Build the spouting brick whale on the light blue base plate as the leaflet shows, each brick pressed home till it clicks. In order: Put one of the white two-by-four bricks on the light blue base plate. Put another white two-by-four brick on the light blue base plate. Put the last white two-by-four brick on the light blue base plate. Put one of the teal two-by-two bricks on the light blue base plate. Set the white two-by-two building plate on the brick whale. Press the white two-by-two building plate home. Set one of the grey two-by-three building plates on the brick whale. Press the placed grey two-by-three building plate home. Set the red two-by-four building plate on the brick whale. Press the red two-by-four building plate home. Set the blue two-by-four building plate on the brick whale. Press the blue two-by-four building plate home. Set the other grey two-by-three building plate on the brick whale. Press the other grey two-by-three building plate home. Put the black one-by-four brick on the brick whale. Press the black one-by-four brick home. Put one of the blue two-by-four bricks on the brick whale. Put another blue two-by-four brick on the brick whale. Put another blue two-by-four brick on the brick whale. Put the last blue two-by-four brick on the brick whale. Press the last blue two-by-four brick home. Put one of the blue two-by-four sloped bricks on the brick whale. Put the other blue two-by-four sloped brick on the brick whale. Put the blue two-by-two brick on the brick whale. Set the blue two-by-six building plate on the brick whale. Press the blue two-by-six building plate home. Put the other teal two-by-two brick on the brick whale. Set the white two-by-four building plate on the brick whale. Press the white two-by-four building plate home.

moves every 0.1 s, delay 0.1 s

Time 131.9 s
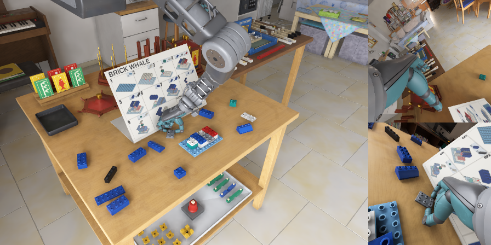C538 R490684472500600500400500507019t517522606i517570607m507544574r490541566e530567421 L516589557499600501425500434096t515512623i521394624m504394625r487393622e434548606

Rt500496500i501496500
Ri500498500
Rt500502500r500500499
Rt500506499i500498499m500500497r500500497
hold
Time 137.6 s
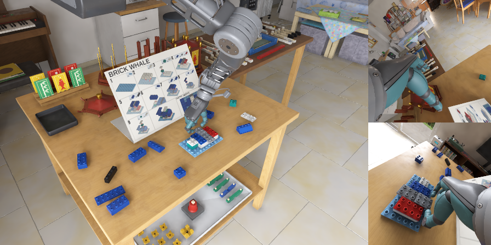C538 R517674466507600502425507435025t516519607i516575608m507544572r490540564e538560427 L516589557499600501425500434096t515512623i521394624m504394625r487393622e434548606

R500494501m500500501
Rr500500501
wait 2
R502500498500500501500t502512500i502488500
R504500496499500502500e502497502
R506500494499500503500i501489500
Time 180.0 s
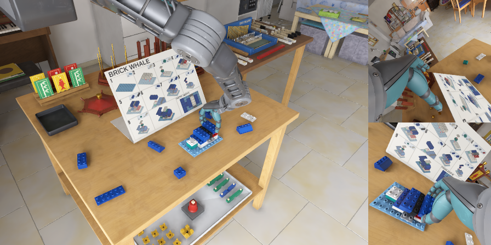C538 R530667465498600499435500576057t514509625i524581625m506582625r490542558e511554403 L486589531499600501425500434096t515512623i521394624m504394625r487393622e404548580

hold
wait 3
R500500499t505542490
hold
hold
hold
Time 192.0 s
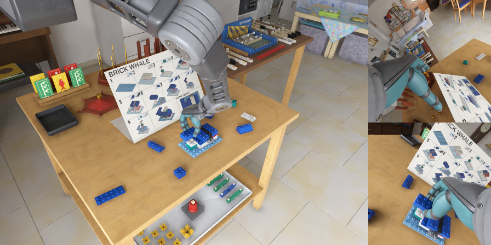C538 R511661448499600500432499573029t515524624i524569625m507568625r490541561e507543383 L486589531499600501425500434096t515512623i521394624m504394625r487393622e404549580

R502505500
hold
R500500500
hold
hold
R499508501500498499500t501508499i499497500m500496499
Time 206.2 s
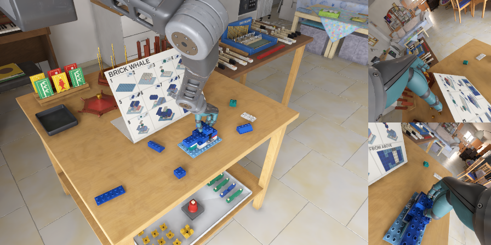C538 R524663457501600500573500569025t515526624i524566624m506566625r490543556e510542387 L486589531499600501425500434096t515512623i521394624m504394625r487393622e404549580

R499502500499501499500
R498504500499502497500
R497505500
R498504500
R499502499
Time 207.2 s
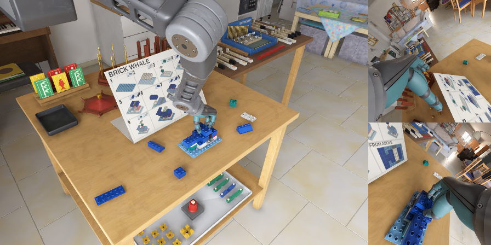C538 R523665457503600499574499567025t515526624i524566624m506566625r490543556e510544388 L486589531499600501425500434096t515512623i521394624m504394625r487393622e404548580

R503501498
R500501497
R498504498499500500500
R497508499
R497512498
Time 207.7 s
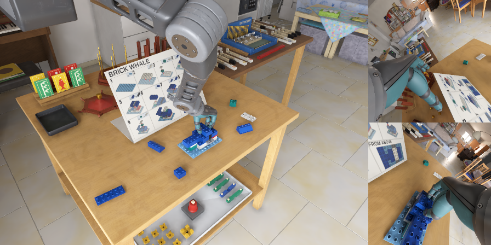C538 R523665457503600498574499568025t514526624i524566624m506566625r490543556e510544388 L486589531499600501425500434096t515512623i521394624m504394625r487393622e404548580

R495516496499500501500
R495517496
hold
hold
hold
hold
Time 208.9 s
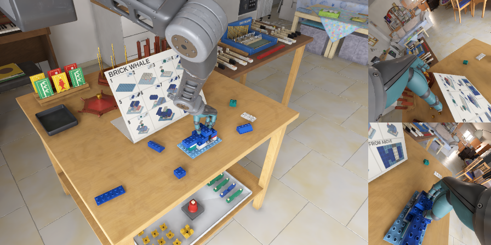C538 R523665457502600497574500568031t515522624i524568624m506568625r490543556e510544388 L486589531499600501425500434096t515512623i521394624m504394625r487393622e404549580

R500496500t500497500i500503501r500499505
R500492500t500501501r500499505
R499486499502501501500r500499505
R497483496503502503500r500499504e497487488
R492488491r500499503
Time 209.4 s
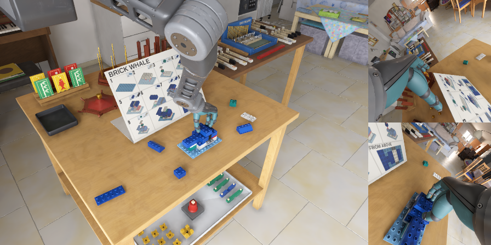C538 R523661457502600498574500567042t515518625i524574625m506575625r490541563e509542386 L486589531499600501425500434096t515512623i521394624m504394625r487393622e404548580

R488496488501501501500
R486503488
R490505492
R494508495499500501500
R497511497
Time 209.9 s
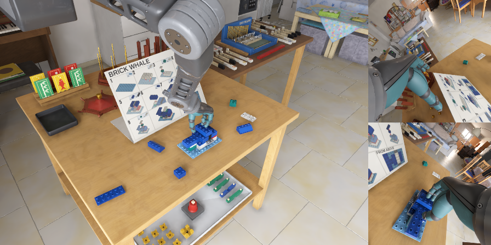C538 R518659452500600500575500566041t515518625i524574625m506575625r490540566e507539381 L486589531499600500425500434096t515512623i521394624m504394625r487393622e404549580

R496513497498500502500
R494515495497500503500i500502500m501501501
R493517494m501502502
R493516494497500503500i500503501m501502503
R492516493i499504501m501503503
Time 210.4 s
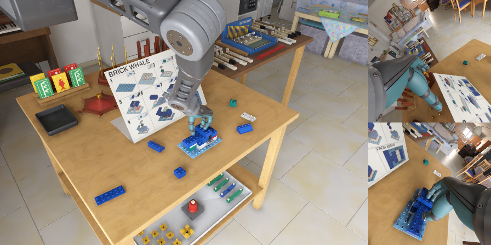C538 R518661452499600499575501566039t515518625i524572624m506573623r490540566e507541383 L487589531500600501425500434096t515512623i521394624m504394625r487393622e404548580

R492515494i499505502m501504504
R495508496498500502500i499506502
R497500498500500501500m501505505
R499491500500500500500i500506501
R501485501
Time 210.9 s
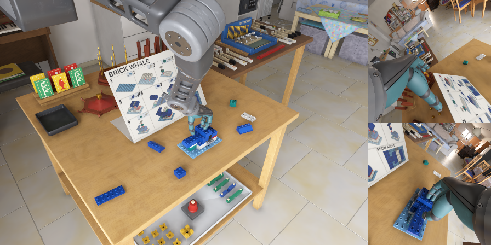C538 R517661452500600500575500566042t515518625i523575626m507575626r490540566e507540382 L486589531499600501425500434096t515512623i521394624m504394625r487393622e404549580

R502486502i500499500m500500499
Ri500497500m499498498
Ri500497499m499498498
Ri500498499
Rm500499499
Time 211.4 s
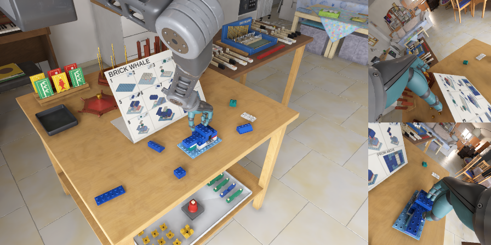C538 R517657452500600500575500566042t515518625i523576626m506576626r490540566e506538379 L486589531499600501425500434096t515512623i521394624m504394625r487393622e404549580

R504497502501501500500t500489500i500511500m500511500
R511493505t500481500i500519500m500519500
R523492510500503500500e506495507
R535496516500506500500
R543501521500507500500
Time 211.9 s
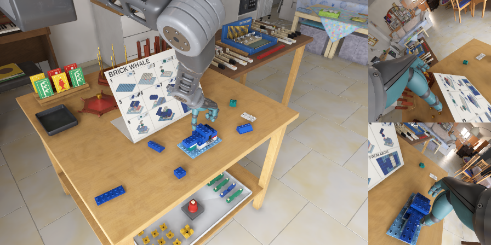C538 R523654454500600500577500564077t514501625i523593625m506593626r490540566e507537380 L486589531499600501425500434096t515512623i521394624m504394625r487393622e404548580

R545504521500508500500
R544505521500508500500
R544506521500508500500
R543509521500507500500e512508533
R543512520500507499500e512508537
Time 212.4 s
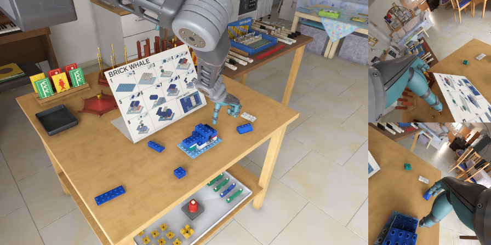C538 R545657465499600500585501553080t514499625i523594625m506594626r490540566e513540392 L486589531499600501425500434096t515512623i521394624m504394625r487393622e404548580

R542517519500507499500e509514539
R539522518499508500500
R534524516500507500500
R527524513500506500500
R518520507500505499500
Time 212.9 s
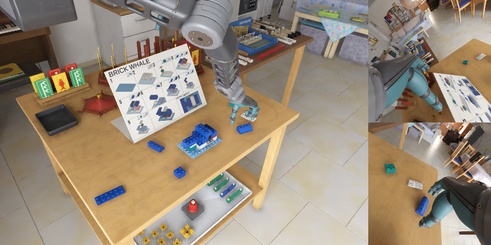C538 R565666474499600500591500542080t514499625i523594625m506594626r490540566e516547411 L486589531499600501425500434096t515512623i521394624m504394625r487393622e404548580

R509515504
R504510502
hold
hold
hold
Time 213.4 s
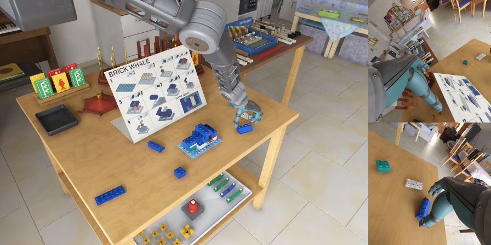C538 R569672476500600500592500539080t514499625i523594625m506594626r490540566e515554419 L486589531499600501425500434096t515512623i521394624m504394625r487393622e404548580

hold
R499508498t501503500i500498500m500497500
R498515498500499500500t501508501i500495501m500496500r500500499
R497517498t500502500i500498500m500498500r500500501
R499512500t500509500i500494500m500495499r500500499
R501506500t500498499i500501500m500501500r500500501
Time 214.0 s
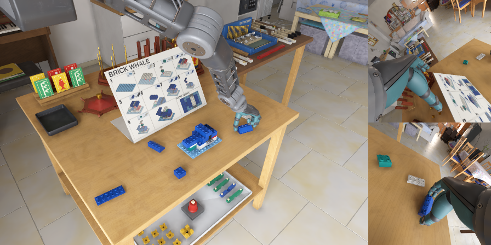C538 R568677475500600500592500540072t515504625i523590626m506591626r490540566e513557420 L486589531499600501425500434096t515512623i521394624m504394625r487393622e404548580

Rm500501500
hold
R500500500
hold
Rt500505500i500497500m500495500
hold
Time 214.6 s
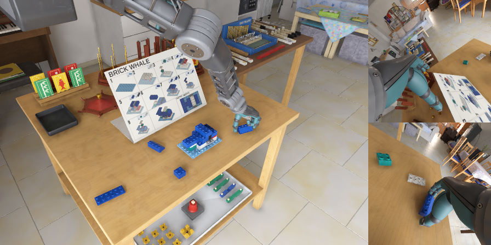C538 R568678475500600500592500540073t515503624i523591626m506591625r490540566e512559421 L486589531499600501425500434096t515512623i521394624m504394625r487393622e404548580

Rt500505500m500495500
Rt500505500i500497500m500495500
Rt500505500m500495500
Rt499500500i500497500m500499500
Rt500499500i500497500
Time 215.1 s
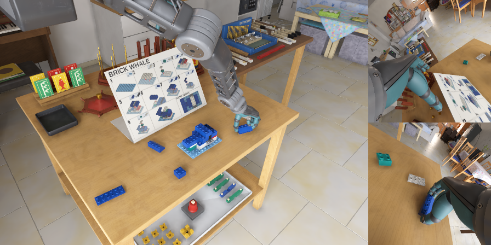C538 R568678475500600500592500540062t515509624i523586626m506584626r490540566e512559421 L486589531499600501425500434096t515512623i521394624m504394625r487393622e404548580

Ri500497500
Ri500497500
Rt500502500i500501500
Rt500506500i500500499m500498499r500500498
Rr500500497
R500498500i500498500m500497500r500500497
R500494500i500497500r500500497
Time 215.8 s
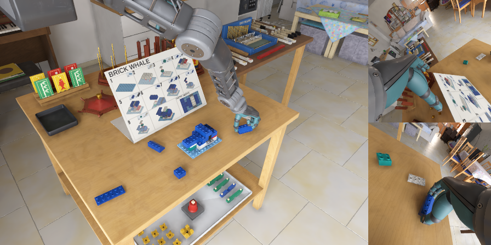C538 R568678475500600500592500540061t515509624i523585625m506584625r490540565e512559421 L486589531499600501425500434096t515512623i521394624m504394625r487393622e404548580

R501487500e507487497
R501480500r500501498
R496474498500502501500
R487471493500506501500
R477472489500512500500
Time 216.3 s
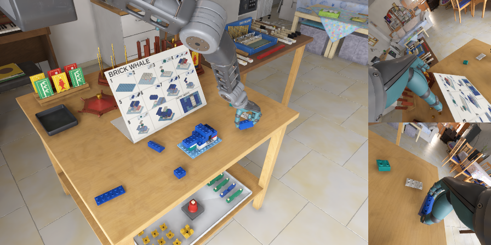C538 R568670475500600500592500539060t515509624i524584625m506584625r490541561e515552417 L486589531499600501425500434096t515512623i521394624m504394625r487393622e404549580

R471475487500520500500
R468480486500525500500e500489481
R466483485499527500500
R465487483499526500500
R463490483500526501500
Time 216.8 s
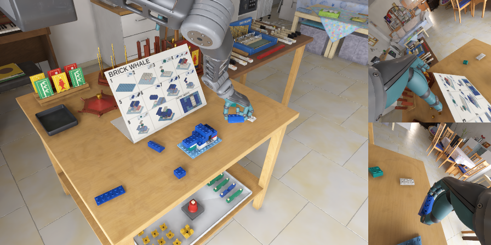C538 R554659469501600500600499507060t515509624i524584625m506584625r490541561e516545406 L486589531499600500425500434096t515512623i521394624m504394625r487393622e404549580

R463495482500527501500
R462497483500527501500e498505500
R462498483499527500500
R462498483499526500500
R462499483499526500500
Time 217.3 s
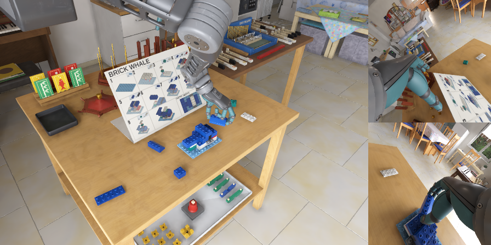C538 R535655460500600501592500461060t515509624i524584625m506584625r490541561e515546403 L486589531499600501425500434096t515512623i521394624m504394625r487393622e404548580

R462500482500527501500
R466503485500524501500e497509502
R473506488500518500500e498508504
R482508492499511500500
R491507495
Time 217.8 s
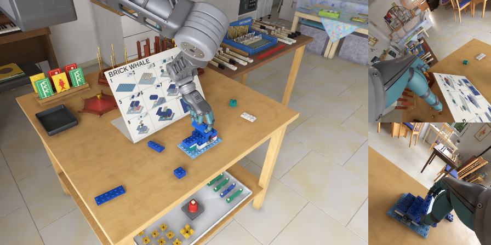C538 R518656452500600500569500428060t515509624i524584625m506584625r490541561e513551403 L486589531499600501425500434096t515512623i521394624m504394625r487393622e404548580

R498505498
hold
hold
hold
R502508501499499502500t500508500i500496500m500495499
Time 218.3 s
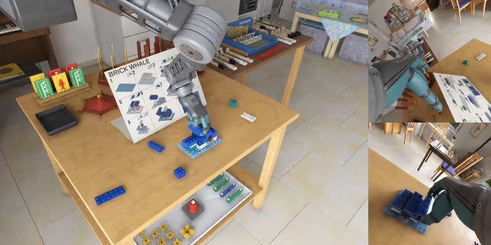C538 R516658451500600500566500425060t515509624i524584625m506584625r490541561e512552404 L486589531499600501425500434096t515512623i521394624m504394625r487393622e404549580

R503515501498498503500t501521498i499490500m500489498
R502515501t502535494i499483499m500483496r500500498
R500508500t503541490i498480498m500480495
Rt503542489i498479497m499479494r500501497
Rr500501497
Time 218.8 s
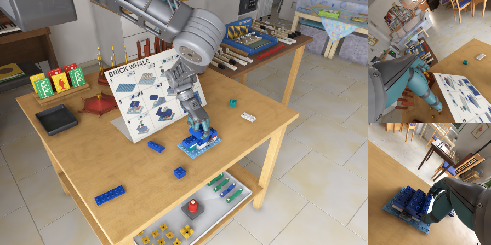C538 R516663451497600498567500426057t515511624i523583626m507583625r490541559e512555406 L486589531499600501425500434096t515512623i521394624m504394625r487393622e404549580

R501500500m499478494
Rr500501498
hold
hold
R501502501
R501503501501500500500
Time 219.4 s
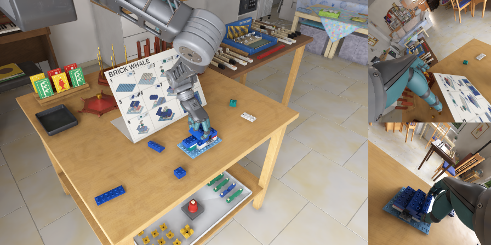C538 R517663451497600498567500426057t515511625i523583626m506583625r490543556e512555406 L486589531499600501425500434096t515512623i521394624m504394625r487393622e404549580

R501503501
R500502501
hold
hold
R501501498
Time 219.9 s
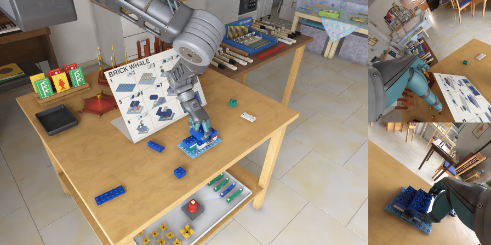C538 R517664452497600499567501426057t515511625i523583626m506583625r490543556e512555406 L486589531499600501425500434096t515512623i521394624m504394625r487393622e404549580

hold
R500501499
R498501501
R498501500
R499503500
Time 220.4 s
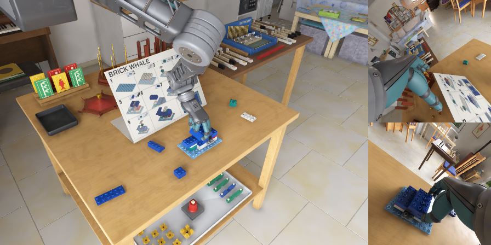C538 R517664451497600499567501426057t515511625i523583626m506583625r490543556e512556406 L486589531499600501425500434096t515512623i521394624m504394625r487393622e404549580

R499506499
R498509499499500501500
R496513498
R496514498
R496512497500499501500m500480495
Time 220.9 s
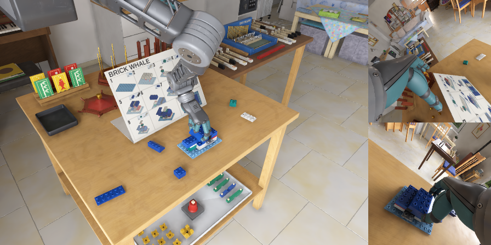C538 R517666451497600498567501426057t515510624i523583625m505582625r490543556e511556407 L487589531499600501425500434096t515512623i521394624m504394625r487393622e404548580

R495511498
hold
hold
R497504499t501522497i500490499m500490498
R499499499500500500500t500499500i500499500m500499500e502496501
R500499499t500498500i500502500m500502500
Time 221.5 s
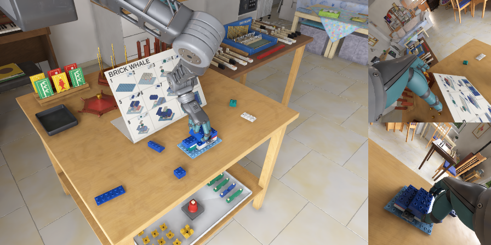C538 R517666451497600498567501426058t515510624i523583625m505582624r490543556e511556407 L487589531499600501425500434096t515512623i521394624m504394625r487393622e404549580

Rt500496500i499504500m500504500
R501499500t500490499i500511500m500510500r500499502
R501498500t500488499i501511500m500512501r500498506
R501495500t500493500i501506500m501507501r500497507
R500492501t500500501r500498506
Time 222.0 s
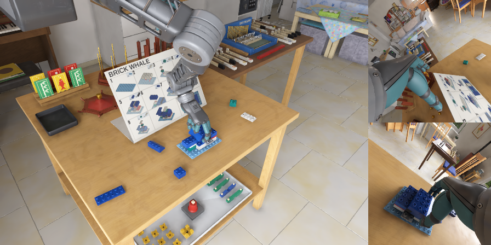C538 R517665451497600498567501426079t515499624i523593625m505592625r490542558e512555407 L486589531499600501425500434096t515512623i521394624m504394625r487393622e404548580

R500486500r500499504
R499482502r500500503
R495482510500498500500t500501500
R490485521500496500500
R486491530501492499500
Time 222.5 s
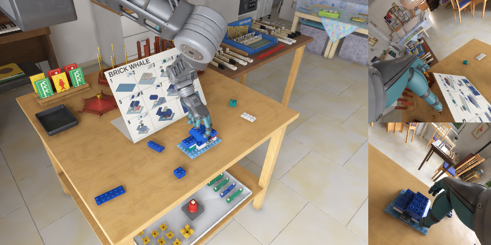C538 R517658452497600498568501426081t515499625i523594625m506594625r490540566e513553405 L486589531499600500425500434096t515512623i521394624m504394625r487393622e404548580

R485497533501489498500e502507523
R483501533501488498500e501509526
R483502533501490499500e500509526
R486502527501494499500e498509522
R491501520
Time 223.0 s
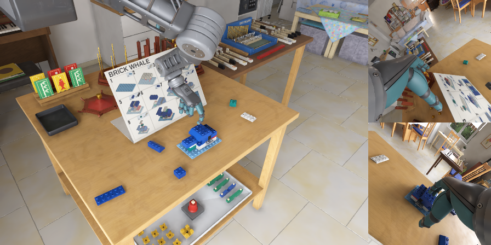C538 R509656468499600499579500439080t515499625i523594625m506594625r490540566e513556415 L486589531499600501425500434096t515512623i521394624m504394625r487393622e404548580

R495501511
hold
hold
hold
R500500500 B496500500
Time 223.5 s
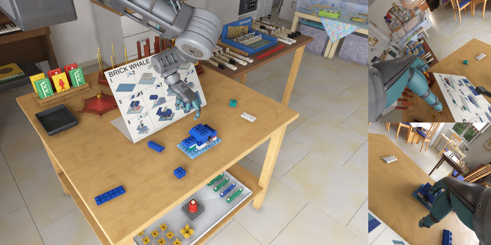C538 R506657473500600500580500440080t515499625i523594625m506594625r490540566e512558420 L486589531499600501425500434096t515512623i521394624m504394625r487393622e404548580

B485500500
B469500500
B453500500
B443500500
B438500500
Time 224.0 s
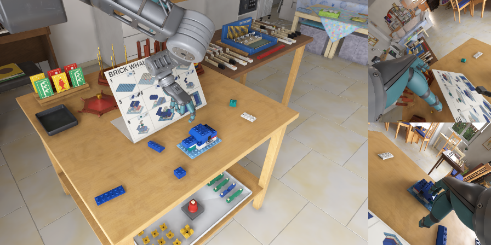C538 R499657467500600500580500440080t515499625i523594625m506594625r490540566e505558413 L479589524499600501425500434096t515512623i521394624m504394625r487393622e396548573

B440500500
B447500499
B459500499
B475499500
hold
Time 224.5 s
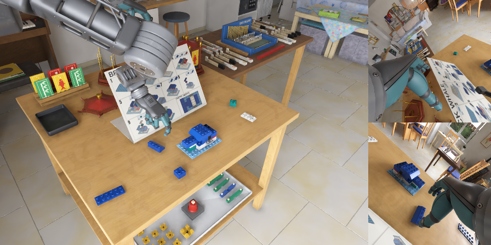C538 R477657447500600500580500440080t515499625i523594625m506594625r490540566e484558395 L457589505499600500425500434096t515512623i521394624m504394625r487393622e375548555

hold
hold
hold
hold
hold
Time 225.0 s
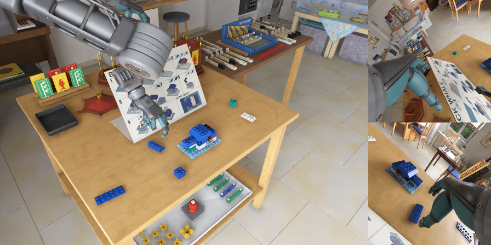C538 R476657447500600500580500440080t515499625i523594625m506594625r490540566e482558393 L456589504499600501425500434096t515512623i521394624m504394625r487393622e374548553

hold
R500508500
R499517500
R499522501
R499522501
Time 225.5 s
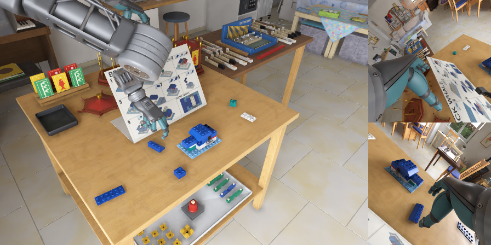C538 R476660446500600500580500440080t515499625i523594625m506594625r490540566e481560394 L456589504499600501425500434096t515512623i521394624m504394625r487393622e374548553

R500521501
R499521501500499500500
R499517501e496507508
R499513500
R501507500
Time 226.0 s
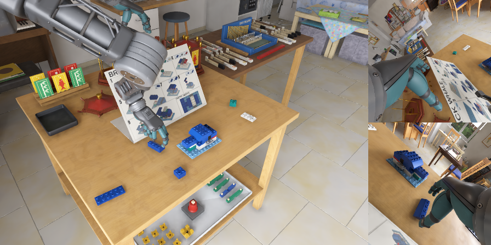C538 R476670447500600500581500441080t515499625i523594625m506594625r490540566e478565398 L456589504499600501425500434096t515512623i521394624m504394625r487393622e374548553

R500503500
hold
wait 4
R501500501
hold
hold
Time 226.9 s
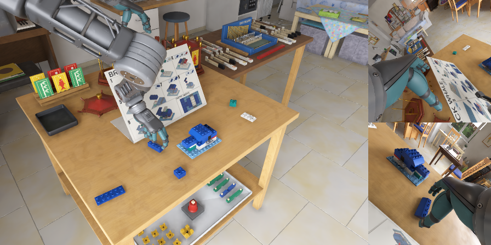C538 R476672447500600500581500441080t515499625i523594625m506594625r490540566e478566399 L456589504499600501425500434096t515512623i521394624m504394625r487393622e374548553

hold
R500507499t500503500i500497500m500497500
R499514499t500509501i500496501m500495500r500500499
R499516499t500503500i500498500m500498500r500500501
R499512499t500511500i500494500m500495500r500500499
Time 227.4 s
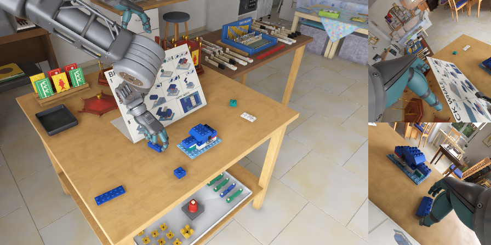C538 R476676447500600500581500441072t515504625i523591626m506591625r490540565e477567399 L456589504499600501425500434096t515512623i521394624m504394625r487393622e374548553

Rt500498499i500500499m500501500r500500501
R500502500
hold
R500500500t500497500
hold
